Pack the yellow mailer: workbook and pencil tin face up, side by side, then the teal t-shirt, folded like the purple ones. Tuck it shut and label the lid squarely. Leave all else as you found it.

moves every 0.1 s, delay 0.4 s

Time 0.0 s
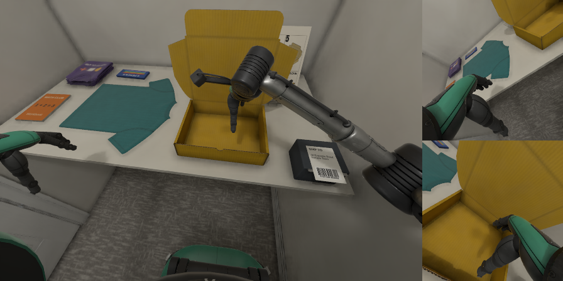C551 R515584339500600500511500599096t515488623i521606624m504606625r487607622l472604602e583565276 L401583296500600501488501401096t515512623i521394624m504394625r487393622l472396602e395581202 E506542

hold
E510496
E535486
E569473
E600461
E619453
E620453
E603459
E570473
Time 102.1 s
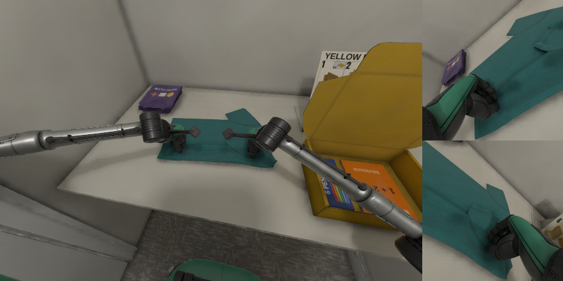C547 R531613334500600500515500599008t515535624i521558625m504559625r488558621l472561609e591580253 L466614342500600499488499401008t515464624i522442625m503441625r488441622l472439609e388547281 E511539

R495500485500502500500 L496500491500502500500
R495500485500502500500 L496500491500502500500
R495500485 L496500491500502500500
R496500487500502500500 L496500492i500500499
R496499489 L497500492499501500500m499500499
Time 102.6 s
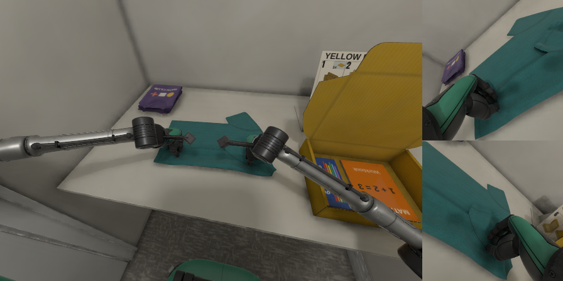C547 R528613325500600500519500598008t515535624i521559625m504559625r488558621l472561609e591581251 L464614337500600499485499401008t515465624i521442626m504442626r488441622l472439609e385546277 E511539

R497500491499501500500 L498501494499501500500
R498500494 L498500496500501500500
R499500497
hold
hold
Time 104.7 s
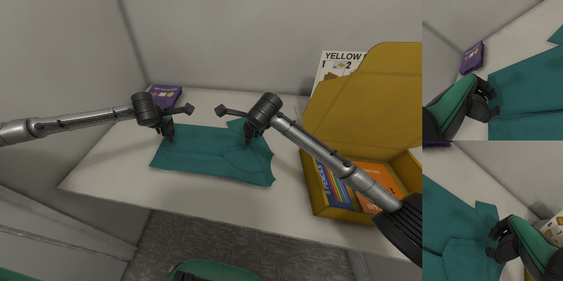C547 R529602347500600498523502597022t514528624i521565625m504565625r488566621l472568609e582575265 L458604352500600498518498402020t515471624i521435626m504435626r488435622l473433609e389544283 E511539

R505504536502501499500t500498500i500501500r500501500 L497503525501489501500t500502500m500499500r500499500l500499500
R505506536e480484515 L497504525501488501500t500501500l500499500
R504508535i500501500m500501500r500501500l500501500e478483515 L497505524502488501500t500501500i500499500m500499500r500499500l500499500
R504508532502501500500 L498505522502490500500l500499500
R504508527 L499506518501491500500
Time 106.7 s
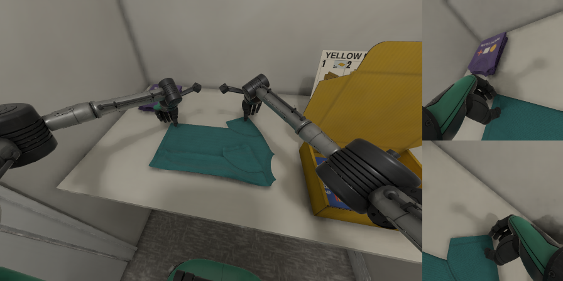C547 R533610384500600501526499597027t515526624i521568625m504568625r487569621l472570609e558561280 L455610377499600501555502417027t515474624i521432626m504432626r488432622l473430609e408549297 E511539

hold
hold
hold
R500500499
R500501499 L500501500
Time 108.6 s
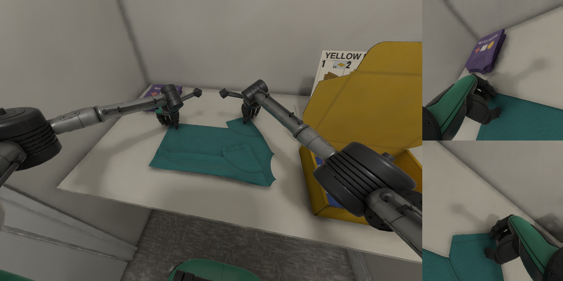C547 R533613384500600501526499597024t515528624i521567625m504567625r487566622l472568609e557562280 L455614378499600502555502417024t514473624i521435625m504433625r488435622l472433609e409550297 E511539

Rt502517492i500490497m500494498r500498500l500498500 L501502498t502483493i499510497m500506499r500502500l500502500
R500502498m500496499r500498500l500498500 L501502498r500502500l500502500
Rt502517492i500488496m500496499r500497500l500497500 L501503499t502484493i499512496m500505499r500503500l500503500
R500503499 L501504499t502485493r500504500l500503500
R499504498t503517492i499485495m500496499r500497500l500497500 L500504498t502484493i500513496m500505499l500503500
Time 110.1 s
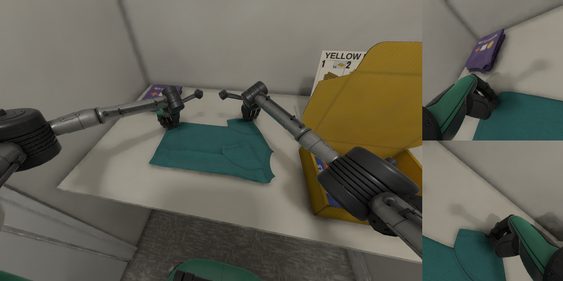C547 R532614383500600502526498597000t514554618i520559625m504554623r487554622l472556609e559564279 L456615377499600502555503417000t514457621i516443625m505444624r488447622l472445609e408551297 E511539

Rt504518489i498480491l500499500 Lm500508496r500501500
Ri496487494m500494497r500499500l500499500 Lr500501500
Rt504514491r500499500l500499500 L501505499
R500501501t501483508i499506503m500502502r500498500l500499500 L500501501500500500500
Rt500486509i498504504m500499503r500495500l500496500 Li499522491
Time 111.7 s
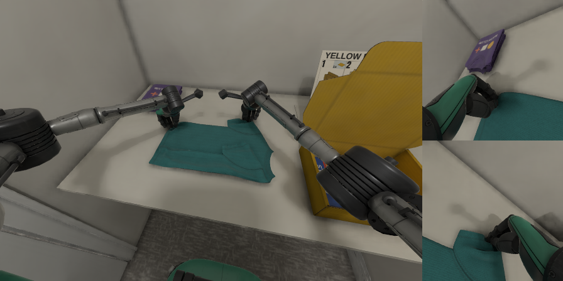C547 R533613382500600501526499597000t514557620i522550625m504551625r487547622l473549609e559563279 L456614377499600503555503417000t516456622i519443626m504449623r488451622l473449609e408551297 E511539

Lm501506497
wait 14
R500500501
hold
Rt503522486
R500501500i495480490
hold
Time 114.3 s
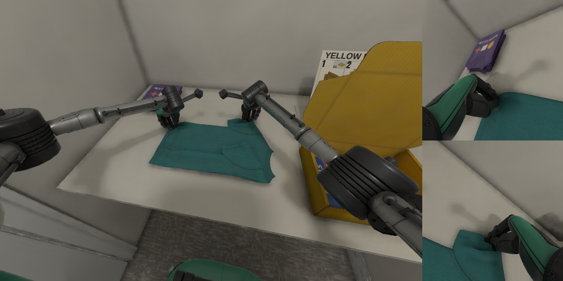C547 R533614382500600502526498596000t514557620i523549625m503550625r487548622l472550609e559564279 L456614376499600503555503417000t518456622i522444626m505449623r488451622l473449609e408551297 E511539

R501500504t501478507i499514502m500512502r500504500l501504500
R501500504t501475507i499519502m501515502r500506500l501506500
R501500504t501476507i498518503m501515502r500503500
R500499504t501473508i499519503m501514503r500504500l500505500e498492503
R500499504t501482504i499509502m501506502r500503500e499491504
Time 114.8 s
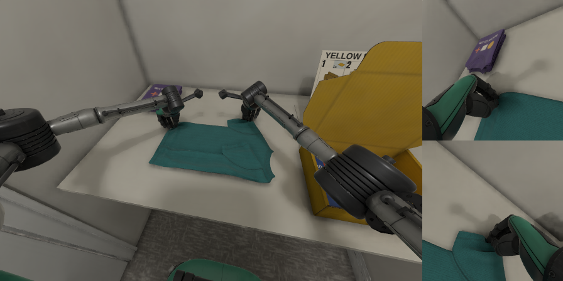C547 R533614384500600502527498596000t514556617i522553623m503555623r487560621l472561609e557563279 L456614376499600503555503417000t518456622i523444626m505449623r488451622l473449609e408551297 E511539

R502499504t501489501i500506500m500502500r500505500l500505500e498492503
R501497503t500487501i500506500m500502500r500506500l500506500e499494502
R500495501t500485500i500509500m499504500r500507500l500507500e501495501
R500493500t500493500i500502500e503496501
R500492500t500499500i501498500m500502500r500503500e504495502
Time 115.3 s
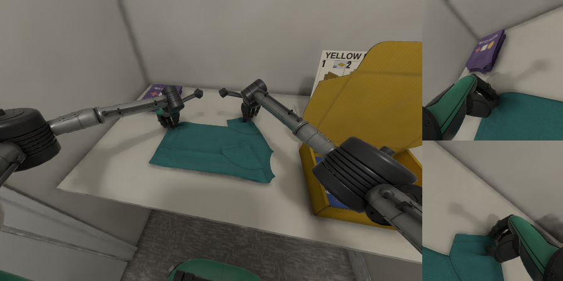C547 R533613386500600502527498596023t515530624i520569625m505568626r487565621l473567610e556559281 L456614376499600503555503417000t518456622i523444626m505449623r488451622l473449609e408551297 E511539

R500494501t500503500i501496500e503496502
R500496501
hold
hold
hold
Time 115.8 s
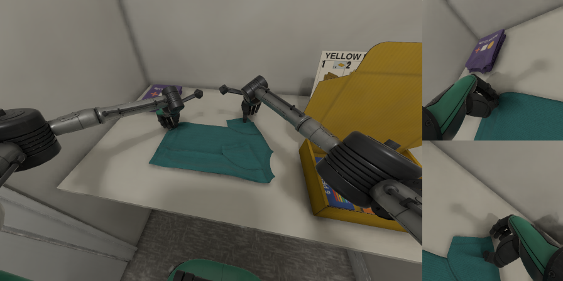C547 R533610386500600502527498596038t515520624i521574625m504572626r487573621l472574610e557557281 L455614377499600503555503417000t518456622i523444626m505449623r488451622l473449609e408551297 E511539

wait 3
R501501500
hold
hold
Rl500501500
R499501499 Lt501474487i497521491m500505498
R499502498t500499500i500501500m500501500r500501500l500502500 Lt501477489i497519492m500504498
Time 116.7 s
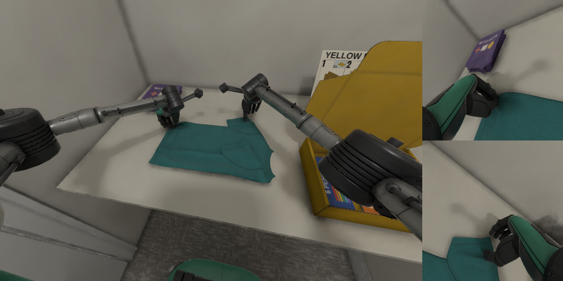C547 R533610386500600502527498596036t515521624i521573625m504572626r487573621l472574610e558556281 L455614376499600503555503417000t518456622i523444626m505449623r488451622l473449609e408551297 E511539

R499504496 Lt501480491i498518493m500503499r500501500l500501500
R499505495499500500500m500502500r500502500 Lt501482492i499517494
R498505494t500499500 Lt501483493
R498504495i500501500 Li497515494
R499503497 Lt500483493
R499502498
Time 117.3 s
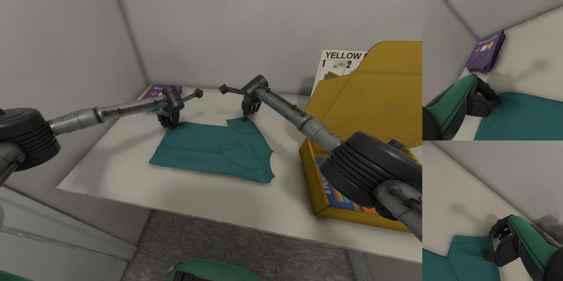C547 R533611385500600502527498596038t515520624i521573625m504573626r487574622l472576610e559558281 L456614376499600503555503417000t518456623i522444626m504449624r488452622l473450609e408551296 E511539

Lt500484493m500502499
hold
R500500500
Lt500485494i498515495
hold
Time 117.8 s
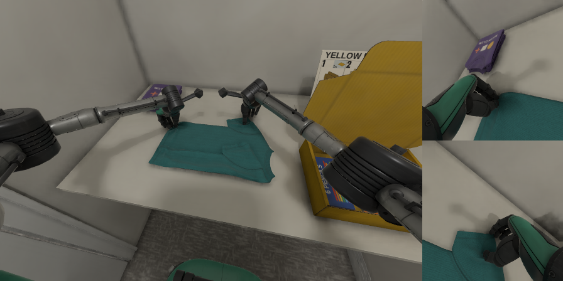C547 R532613383500600501527499596039t515520624i521574625m504574626r487575622l472576610e561559280 L456614376499600503555503417000t517457623i522444627m504449624r488452622l473450609e408551297 E511539

R500501500
R500502500 Lt500484493m500503499r500501500l500501500
R500503500
R500503500
R500503500t500499500
hold
R500504500
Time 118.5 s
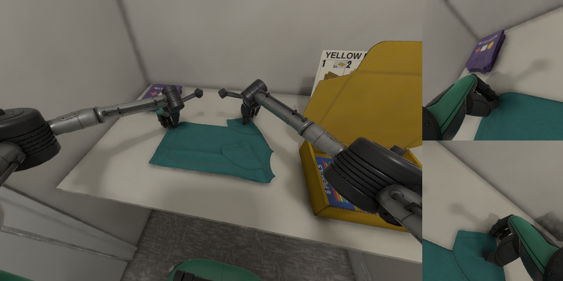C547 R532613383500600501527499596039t515520624i521574625m504574626r487575622l472576610e561560280 L456614376499600503555503417000t517458624i521445627m504450624r488453622l473451609e408551297 E511539

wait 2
R500503499t500502500i500499500m500499500r500495500l500496500
Rt501508499i500496499m500497499r500494500l500494500
R499504498t501514498i500492499m500495499
Rt502518496i499490498m500495498r500497500
R500503498t501515497i499492499m500495499r500497500l500498500
R500503498t501510497i500493499m500495499r500496500l500496500
R500503498t500506499i500495500m500495500r500496500l500496500
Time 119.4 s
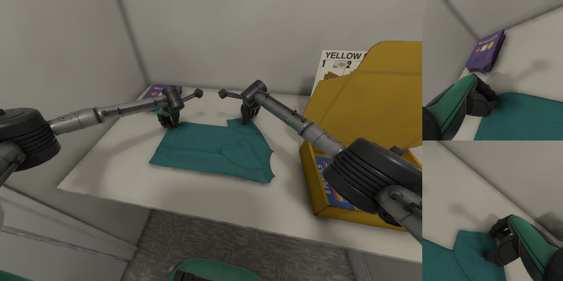C547 R532614382500600501527499596031t515526623i521571625m504572625r487569622l472571610e561560280 L456614377499600503555503417000t517458624i521445627m504450624r488453622l473451609e408551297 E511539

R500503498499500500500i500496499m500496500r500496500l500496500
R500503498t500504499i500496499m500496500r500496500l500496500
R500504498t500502500i500497500r500496500l500496500
R500503498t500504499i500496500m500497500
R500504497r500498500l500498500
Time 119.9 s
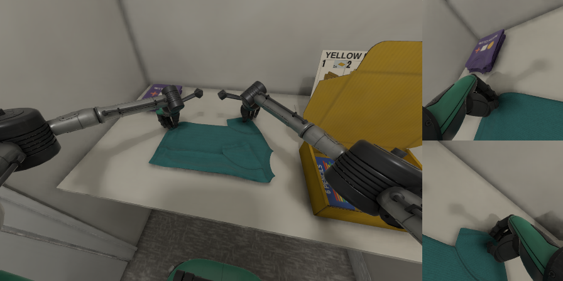C547 R532614382500600502527498596007t517541620i521561623m504565624r487565622l472567610e562561280 L456614376499600503555503417000t517458624i521445627m504450624r488453622l473451609e408551297 E511539

Rt500505498i500495499m500497500r500498500l500498500
R500504497r500497500l500497500
Rt500506498i500495499m500498500
R500504498m500498500
R500504497i500495499
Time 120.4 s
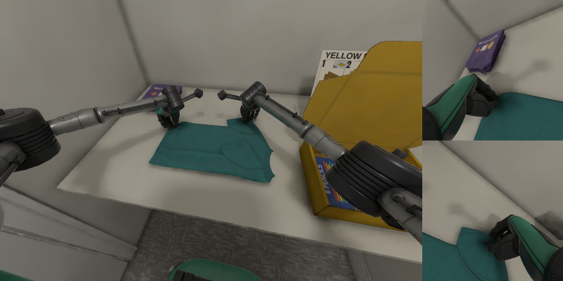C547 R532614381500600501527499596002t516542620i521559623m504560623r487560622l472562610e562561279 L456614377499600503555503417000t517458624i521445627m504450624r488453622l473451609e408551297 E511539

Rt501507498i500494499m500497500r500499500l500499500
R500504497
Rt501508497i500493498r500498500l500498500
R500505498i499492498m500497499r500498500
Rt500509497l501498500
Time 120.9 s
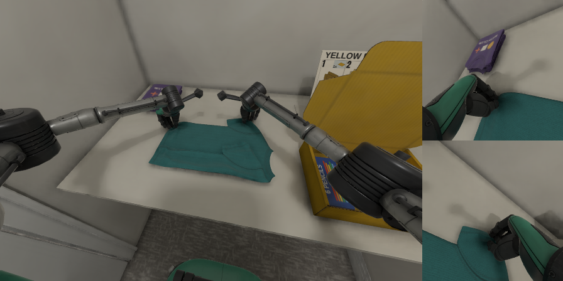C547 R531614380500600502527499596001t516543621i521559624m504559624r487557622l472559610e564562279 L456614377499600503555503417000t517458624i521445627m504450624r488453622l473451609e408551297 E511539

R500504499
Rm500497499r500499500
R501504499t501510496i500491497r500498500l500499500
hold
hold
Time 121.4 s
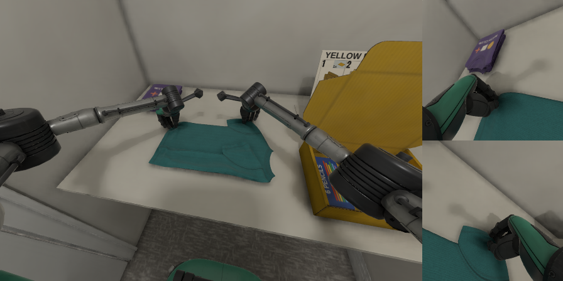C547 R531614380500600501527499596000t516543622i521558625m504556624r487554622l473556610e564562279 L456614377499600503555503417000t517458624i521445627m504450624r488453622l473451609e408551297 E511539

hold
R500500499 L500500500499502500500
R500496498l500499500 L500498499499503500500
R500490498499499500500 L499496499500505500500
R500485498m500497499 L499493499500507500500
R499483496500499500500 L500492499500508500500
R499483495 L500492499500509500500
R499484495499499500500t501511496 L499493499500509500500
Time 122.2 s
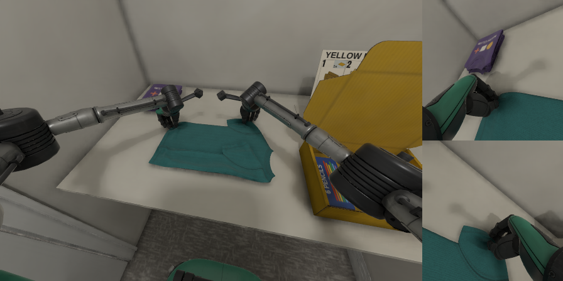C547 R531612379500600501527499596000t516543622i521558625m504556624r487553622l472555610e565561278 L456613376499600502553502415000t517458624i521445627m504450624r488453622l473451609e407550296 E511539

R499485495 L500493498500508500500
R499486493 L499494497499508500500
R499486491r500499500 L500494496499509500500
R499486490i499490497 L499494496500508500500
R498487489 L499494496500508500500
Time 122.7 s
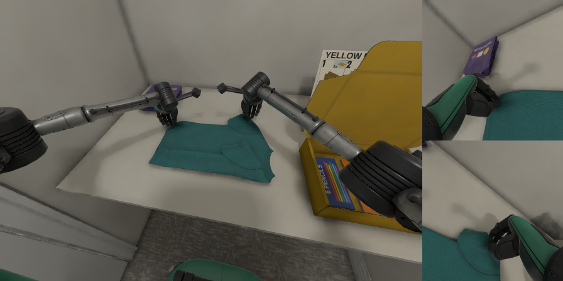C547 R531604377500600500525500597000t516543622i521558625m504555624r487553622l472555610e568560278 L455610376499600502539503408000t517458624i521444627m504450624r488453622l473451609e403548294 E511539

R498489489m501497499 L499495495500508500500
R498490488l500499500 L499496495500508499500
R498490487t501512496 L499496495500508499500
R498490486e510497497 L499496494500509500500
R497491486m500496499 L499496494500509500500
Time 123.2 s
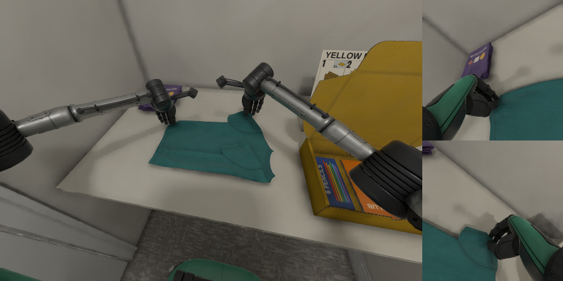C547 R530597372500600500525500597000t516543622i521558625m504555624r487552622l472555610e573559277 L455607374499600502524502403000t517458624i521444627m504450624r488453622l473451609e398547291 E511539

R498492486t501512495i500489496r500499500l500499500 L499496494500508500500
R497495486 L499498494500507500500
R498496488 L499498495500506500500
R499497491r500499500 L500498497500505500500
R499497494m500496498 L500499498
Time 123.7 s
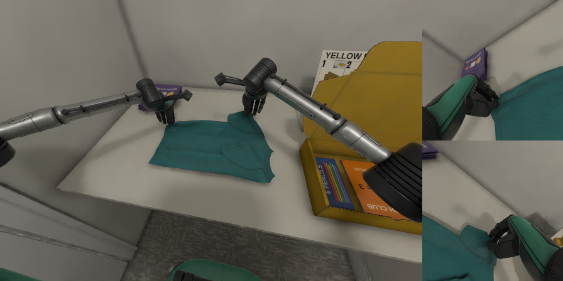C547 R529592365500600500525500597000t516543623i521558626m504555625r487552622l472554610e578559275 L455605371500600502509502400000t517458624i521444627m504450624r488453622l473451609e394545287 E511539

L500500498499501500500
hold
hold
hold
L500499500
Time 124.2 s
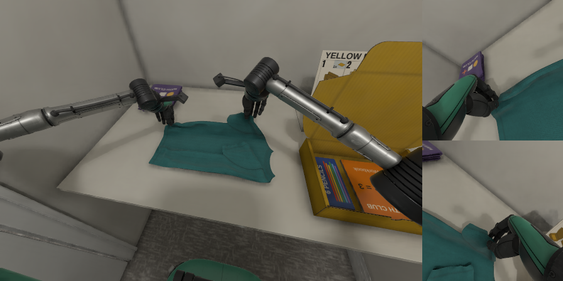C547 R528590359500600500524500597000t517543623i521558626m504555625r487551622l472553610e580560274 L454604369499600502500502400000t517457624i521444627m504450624r488453622l473451609e392545285 E511539

R500500499
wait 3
R500499497502500500500 L500500498502503500500
R499499494503499499500 L500500497503505500500
R498500490505499499500 L499500495504507499500
R498500488506499499500 L498500494506509499500
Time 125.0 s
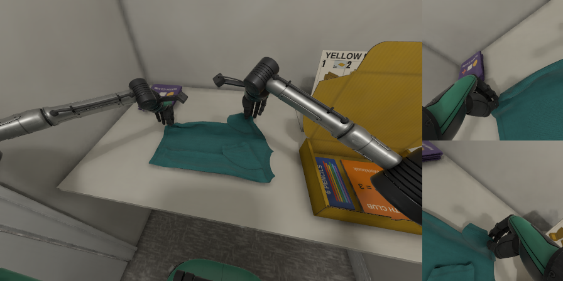C547 R528590359500600500525500597000t517543623i521558626m504555625r487551622l472553610e580560274 L454604369499600502500502400000t517457624i521444627m504450624r488453622l473451609e392545285 E511539

R498501487506499499500 L498500494506510500500
R497500487506499498500 L499500494506510500500
R498501486506499498500t500512495 L499500494506510499500
R498501486507498498500 L499501494506510499500
R498501486507498498500 L498501494507510500500
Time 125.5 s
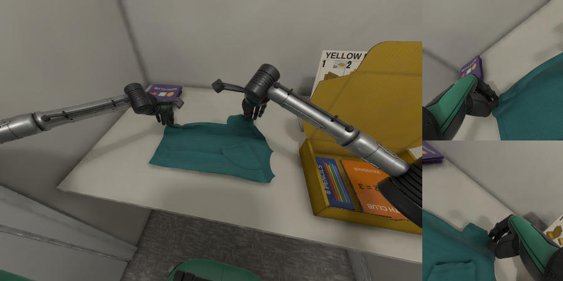C547 R527590355502600509523491597000t517543622i521558626m504555625r487551622l472553610e584563271 L454604367501599510486510401000t517457624i521444627m504450624r488453622l473451609e388545281 E511539

R497502485507499499500 L499501493507509500500
R497504484508498499500e510504491 L498501494508509500500
R497507484508498498500 L499502494509508500500
R497509485508498497500 L498503494509508501500
R497510485508498497500 L499503494508508501500
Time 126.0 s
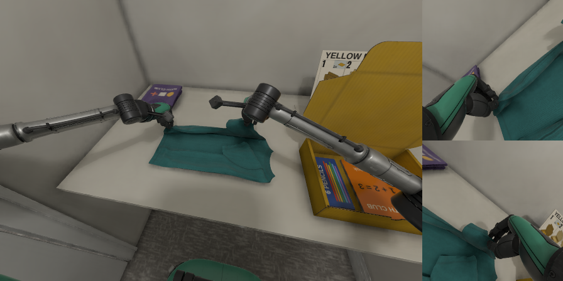C547 R526591349505598521520479596000t517543622i521558626m504555625r487551622l472553610e589566266 L453604364503598521470521407000t517457624i521444627m504450624r488453622l473451609e383544274 E511539

R496510485509498497500 L498503494508508501500
R497511485509498498500 L498504494508507501500
R497513486508498498500 L499504495508506501500
R498514488508498498500 L499504496507506501500
R498515489508498498500 L499504496506505501500
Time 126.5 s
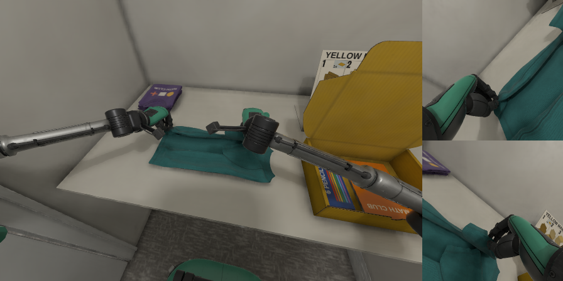C547 R525595341508593536516464592000t517543622i521558626m504555625r487551622l472553610e593570260 L453605362506593535456534417000t516457624i521444627m504450624r488453622l473451609e379544269 E511539

R498515489507499497500e502506493 L499505496506505501500
R498515491506499497500e500505495 L499504497506505501500
R498513493506499498500e500505495 L499503498505504501500
R499511495504499499500 L499503498503503501500
R500507496503500500500 L500502499502502501500
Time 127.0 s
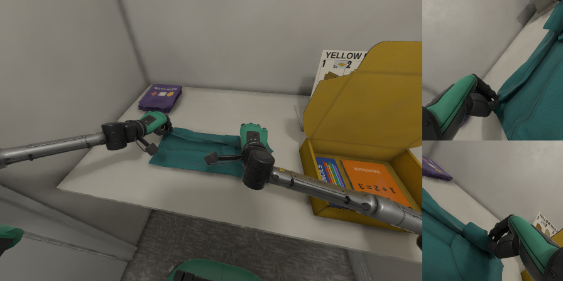C547 R523602334511585551511448585000t517543622i521558626m504555625r487551622l472553610e595574255 L452608360509588547446544428000t516457623i521444627m504450624r488453622l473451609e378545265 E511539

R500503498
hold
hold
R500500500
hold
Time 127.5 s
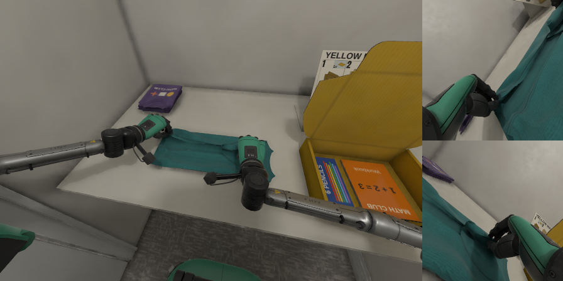C547 R523607332512581557509442581000t517543622i521558626m504555625r487551622l472553610e595576253 L452609359510585552442547434000t516457623i521444627m504450624r488453622l473451609e377546264 E511539

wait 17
R500500498 L500500498501500499500
R499501496501500499500 L500500496
R499501493502500499500 L499501494502499499500
R499501492503500499500 L498501492502498499500
R499501491503500500500 L498501491502499499500
R498501491502500500500 L498500492503499499500
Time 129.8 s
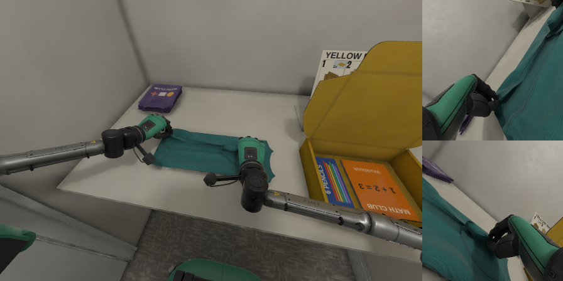C547 R523607331512581557509442581000t517543622i521558626m504555625r487551622l472553610e595577253 L452609358511585552442548434000t516457623i521444627m504450624r488453622l473451609e377546264 E511539

R498502492502500499500 L498501492
R499502493502500499500 L499501493502499499500
R499501494 L499500495
R500500496501500500500 L499500496501500499500
R500500498
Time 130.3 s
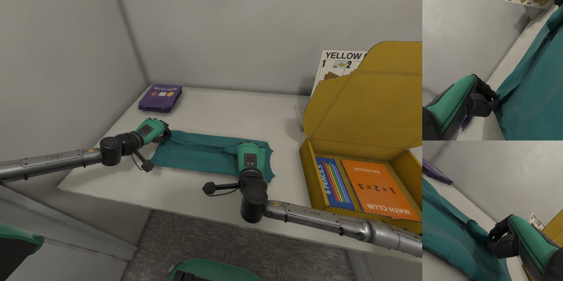C547 R522608328513579560509438578000t517543622i521558626m504555625r487551622l472553610e595578251 L451610355511582556445552435000t516457623i521444627m504450624r488453622l473451609e376545261 E511539

L500500499
hold
hold
hold
hold
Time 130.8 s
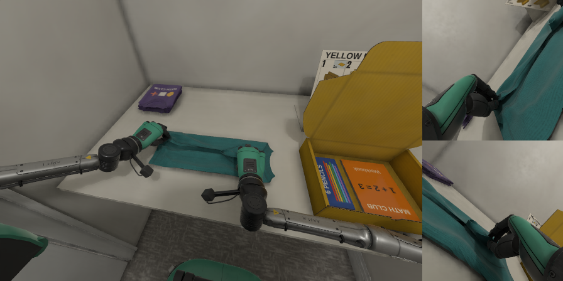C547 R522609326513577562508437577000t516543622i521558626m504555625r487551622l472553610e595579250 L451610353512581557446554435000t516457623i521444627m504450624r488453622l473451609e375544260 E511539

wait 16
R500499500
Rt500507497i499492497m500498499r500502500l500502500 L500499501t500489496i500511496m501500500r500498500l500498500
R500498499496500501500t499497500i499498499m500502500r500507500l500505500 L499499500496499501500t499501500i500502498m500494501r499490501l499490501
R500498499491500502500t499492502i500501500m500504501r500508500l500507500 L499498500492499502500t499504501i500501498m500495501r500492500l500492500
R500498499488500502500t499487502i500506500m500509501r500508500l500510500e502493505 L499498499489499502500t498511501i499495499m500490501r500490500l499489500
R500498498486500503500t499491502i500504500m500505500l500506500 L499499498487499502500t499507501i500498499m500497500r500496500l500496499
R500498497485500503500t499491501i500506500m500506500r500507500l500507500 L499499497487498502500t499509500i500493500m500494500r500492500l500493500
R500499495485500503500t500496500r500506500l500505500 L499499496487498501500t500507500i500493500m500494500r500492500l500492500
R499498494485500503500 L499498495487498501500l501493500
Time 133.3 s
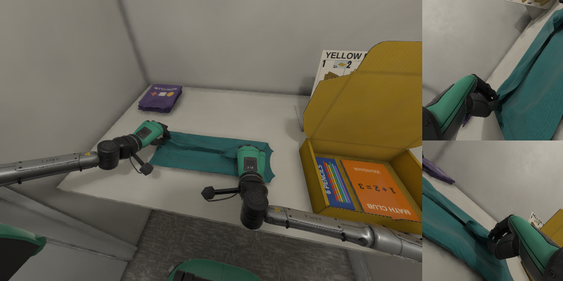C547 R522608325512584553509446583008t515536624i521559625m504559625r487558621l472560610e596578251 L450610352509587549445546430003t515462624i521444625m504444625r487444622l472442609e375543260 E511539

R498498492485500503500 L498499494487497502500m500496500
R498498491487500503500 L498499493488497502500t500501500
R498499491489500502500e499496505 L497499493489497501500
R498499491490500502500 L497499493491496501500
R498499490492500501500 L497499493493496501500
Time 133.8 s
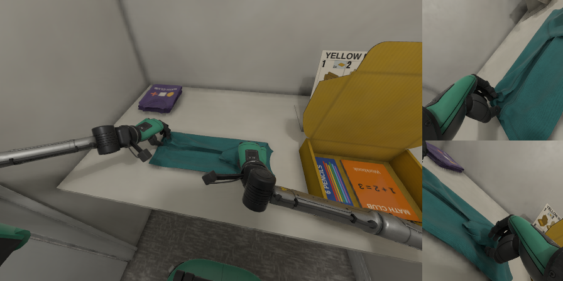C547 R521608321506596528511471595022t515528624i521565625m504565626r487566621l472568610e596576253 L449610350505596528447526419022t515472624i521435625m504435625r487435622l473432609e376542262 E511539

R498499490496500501500 L497500492496496500500
R498500490 L497500492498497500500
R499500490 L498500492499497500500
R499500491 L498499493500497499500
R499500493 L497500494500497499500
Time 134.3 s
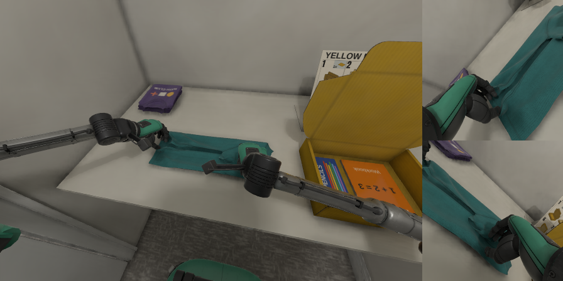C547 R520608316503599514512486598022t515528624i521565625m504565626r487566621l472568610e596575254 L448610346502599514452513413022t515472624i521435625m504435625r487434622l473432609e375541261 E511539

R498499494 L498499496500498500500
R499496496 L499496498
R500492499 L500492499
R500487501 L501487500
R500484500 L501484500
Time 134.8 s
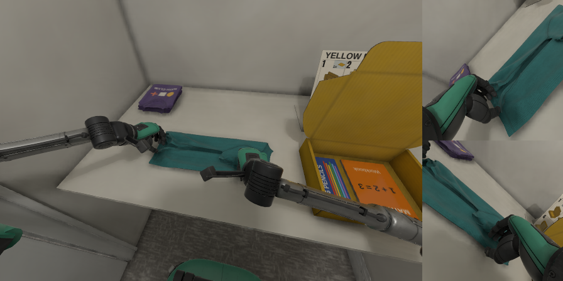C547 R519608311503599513512486598022t515528624i521565625m504565626r487566621l472568610e596576253 L446610342503599513457513411022t515472624i521435625m504435625r487434622l473432609e374539259 E511539

R500485499 L500484500
R500486500 L499487500
R500491500 L500492500
hold
hold
